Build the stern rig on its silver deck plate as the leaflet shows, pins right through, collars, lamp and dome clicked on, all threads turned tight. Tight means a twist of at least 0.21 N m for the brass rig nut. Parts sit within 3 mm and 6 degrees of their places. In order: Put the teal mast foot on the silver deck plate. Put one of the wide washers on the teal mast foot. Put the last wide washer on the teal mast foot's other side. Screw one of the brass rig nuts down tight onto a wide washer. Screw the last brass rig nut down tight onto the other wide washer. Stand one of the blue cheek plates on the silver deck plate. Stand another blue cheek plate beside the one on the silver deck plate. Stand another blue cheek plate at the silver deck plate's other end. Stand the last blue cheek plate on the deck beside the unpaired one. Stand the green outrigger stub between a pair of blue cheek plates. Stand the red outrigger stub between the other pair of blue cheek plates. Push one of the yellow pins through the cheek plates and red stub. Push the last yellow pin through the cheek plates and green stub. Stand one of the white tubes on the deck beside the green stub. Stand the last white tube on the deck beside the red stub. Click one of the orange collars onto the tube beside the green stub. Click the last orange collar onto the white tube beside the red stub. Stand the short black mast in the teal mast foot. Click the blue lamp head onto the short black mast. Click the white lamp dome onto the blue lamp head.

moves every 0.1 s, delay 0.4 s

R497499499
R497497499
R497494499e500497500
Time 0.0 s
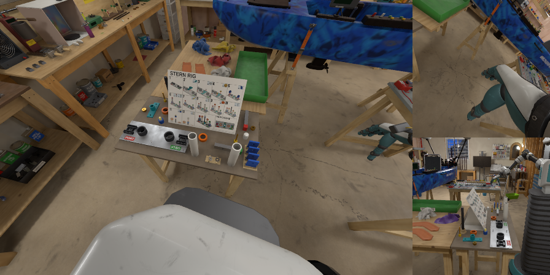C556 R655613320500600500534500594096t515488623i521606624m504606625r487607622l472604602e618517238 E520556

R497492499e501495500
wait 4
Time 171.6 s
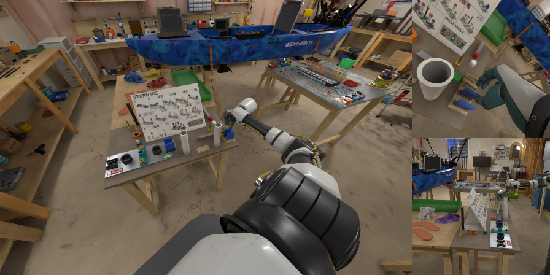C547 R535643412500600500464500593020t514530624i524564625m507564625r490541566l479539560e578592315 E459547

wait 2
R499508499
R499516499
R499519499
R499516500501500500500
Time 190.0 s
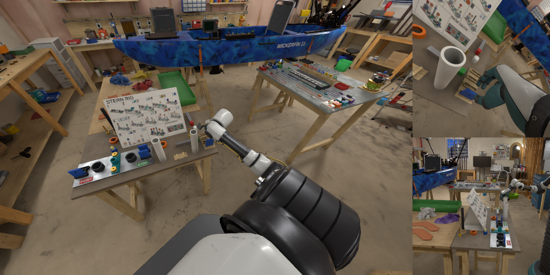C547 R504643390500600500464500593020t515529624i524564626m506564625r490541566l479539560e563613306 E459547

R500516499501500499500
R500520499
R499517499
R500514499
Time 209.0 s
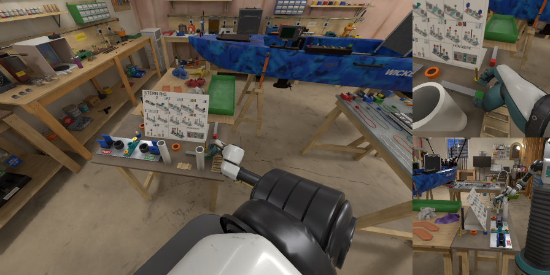C547 R503655367445583510519500598038t515520624i524573626m507573625r490540566l479539560e582613280 E459547

R499507500
hold
hold
Rt500506500i500493500m500495500
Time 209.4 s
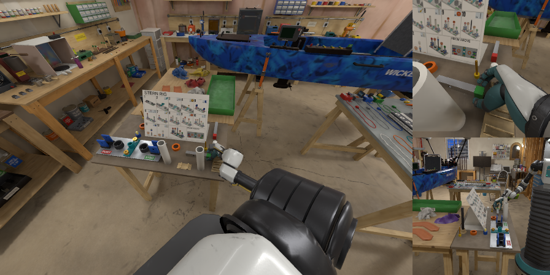C547 R503663367444583510518500598038t515520624i524573626m507573625r490540566l479539560e578617277 E459547

hold
Ri500493500m500495500
Rt500505500i499493500m500495500
Ri500493500m500495500
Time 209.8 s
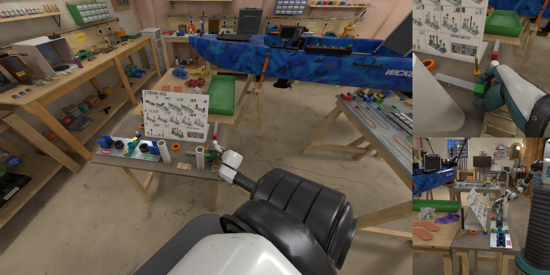C547 R503665367444583510518500598038t515520624i524573626m507573625r490540566l479539560e576618276 E459547

Rt500504500i500493499m500495500
Rt500499500i500498499m500495500
Rm500494500
Rt500506499i499495499m500498499
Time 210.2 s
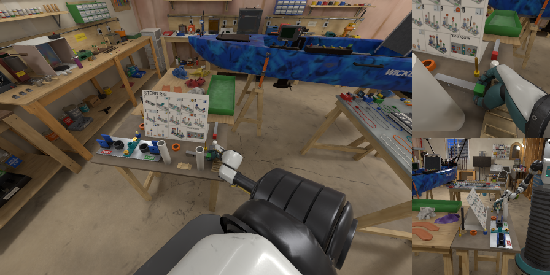C547 R503665367444583510518500598025t515527624i524565626m506568625r490540566l479539560e576618276 E459547

Rt501516496i499491498m499496498r500500498l500501498
Rt502525493i498488497m499493496r500500497l501500497
Rt502526491i498487495m499491495
Ri497486495m500490495r500500497l501500497
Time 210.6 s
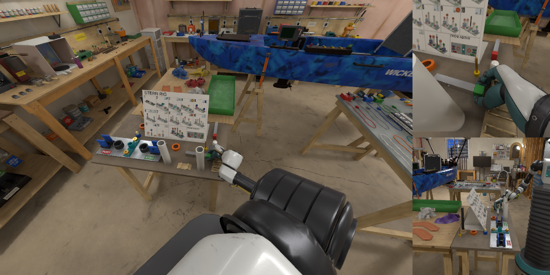C547 R503665367444583510518500598022t515525625i524563626m507562626r490540566l479539560e576618276 E459547

Rr500500497
Rt502524492l500500498
Rr500500497l500500498
hold
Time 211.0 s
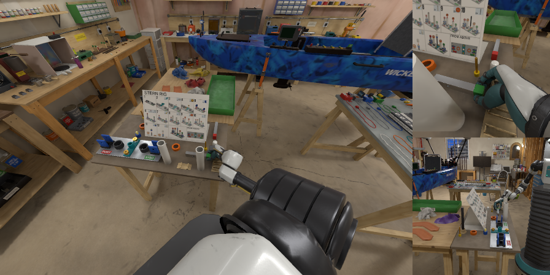C547 R503665367444583510518500598019t515528625i524561626m506562625r490540564l479539557e576618276 E459547

Rr500501497l500501498
R499494500
R499486500
R498478500t503524492r500501498l500501498
R497474501501498499500
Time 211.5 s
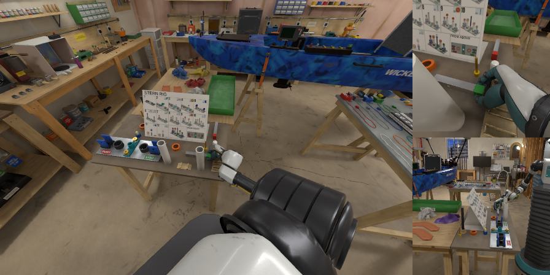C547 R503665367444583510518500598019t515528624i524562626m507562625r490540559l479539554e576618276 E459547

R494471502503494496500
R490471504506489492500r500501499l500501500
R484470506509483489500
R481471508511479487500
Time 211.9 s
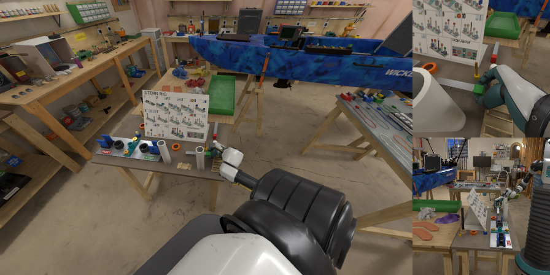C547 R503659367445583510518500598018t515528624i524561626m507562625r490541557l478541552e579616278 E459547

R479471509513476486500
R478472510514475485500
R477474511514475485500
R476474512514475486500
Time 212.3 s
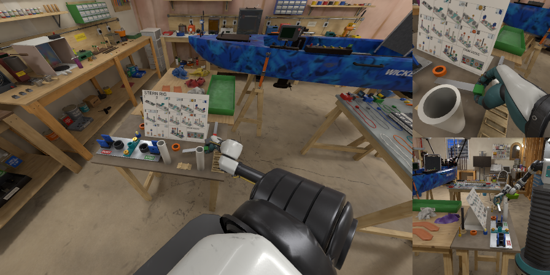C547 R499648369453588509499490599019t515528624i524561626m507562625r490542556l478542551e582612284 E459547

R476475513514474486500
R475476514515474487500
R474477514515474488500
R472478514515473489500
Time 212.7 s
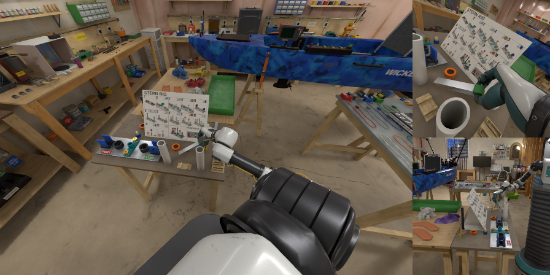C547 R492638374469594512463476589019t515528624i524561626m507562625r490542556l478542551e577612292 E459547

R470477514515472490500
R469478513515472491500
R468479511515472493500
R467480510514472494500
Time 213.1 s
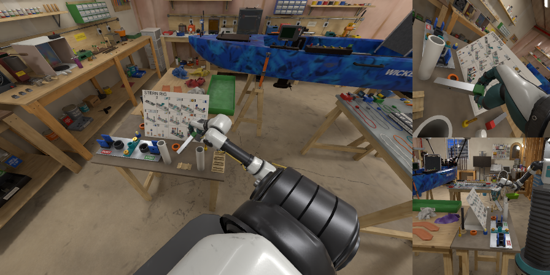C547 R482629380480595523429470564018t515528624i524561626m507562625r490542556l478542551e566615300 E459547

R466480509514472495500
R465481507514471496500
R464482504515470498500
R465483502515471499500
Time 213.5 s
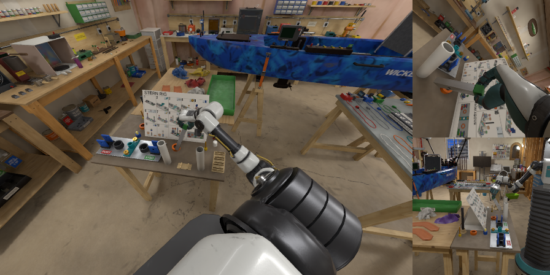C547 R470621386479592534408470524018t515528624i524561626m507562625r490542556l478542551e552616309 E459547

R466484500514471500500
R466485498514471501500
R467487496514471502500
R469490494514471503500
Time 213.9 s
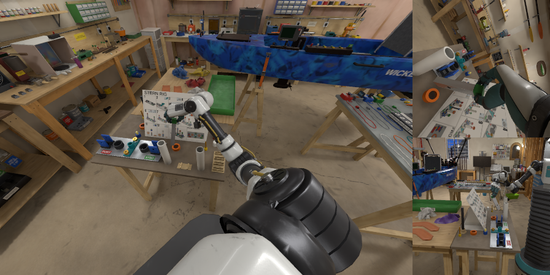C547 R455614389468585541405474480018t515528624i524561626m507562625r490542556l478542551e535613317 E459547

R471492491514471504500
R473495489514471504500
R476499488513471505500
R479502487512472506500
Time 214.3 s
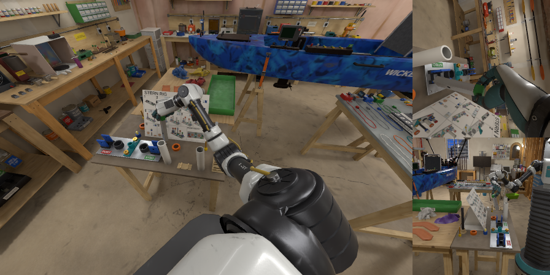C547 R441609389450577541422481440018t515528624i524561626m507562625r490542556l478542551e521607323 E459547

R484506486510475506500
R489508487508478505500
R494509489506483504500
R497508491505488503500
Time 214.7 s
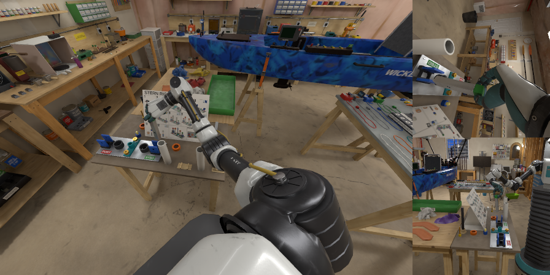C547 R430608384431566529454491412018t515528624i524561626m507562625r490542556l478542551e509599326 E459547

R499506493503493502500t504524492r499501500
hold
hold
R500498498500500499500
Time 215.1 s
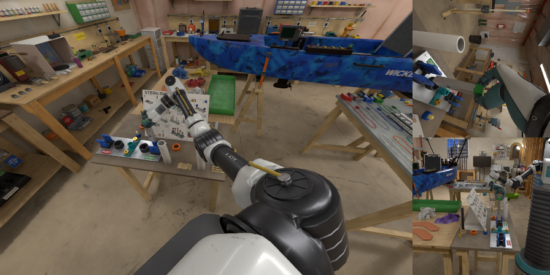C547 R425612379420558515481499402018t515528624i524561626m507562625r490542556l478542551e503593328 E459547

hold
hold
hold
hold
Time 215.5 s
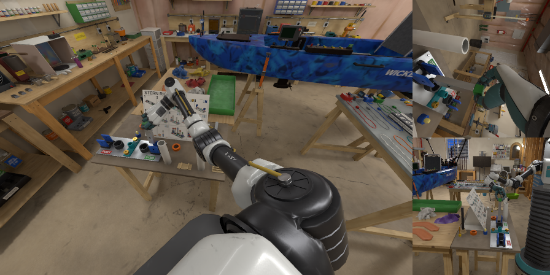C547 R425613378419557512485500401019t516528624i524562626m507562625r489543556l478542551e502593328 E459547

R501497499
R502497498
R502497497
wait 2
R500502497500501498500
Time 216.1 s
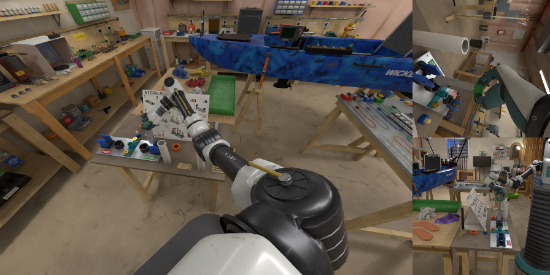C547 R425613378419558512485500401019t516528624i524562626m507562625r489543556l478542551e501592328 E459547

R500507496499501496500
R500513495
R500517497
R500521498
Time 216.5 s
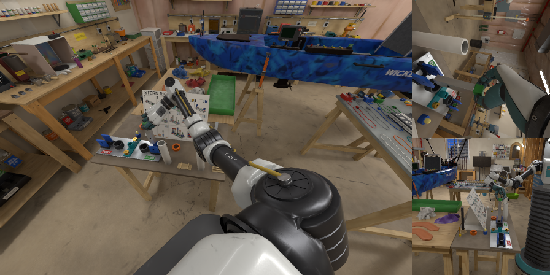C547 R425613378419558512485500401019t516528624i524562626m507562625r489543556l478542551e502593328 E459547

R500520498
R500517498
R500513498
R500506498
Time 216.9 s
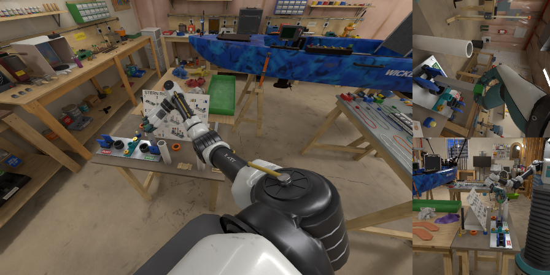C547 R425618377421561512484499401019t516528624i524562626m507562625r489543556l478542551e501594327 E459547

hold
hold
hold
hold
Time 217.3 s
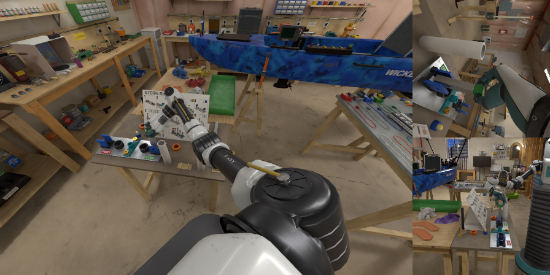C547 R425626377421561512484499401019t516528624i524562626m507562625r489543556l478542551e501595326 E459547

R499499499500500499500t502525492
R498501500
R498503499
R500506499
R501509498
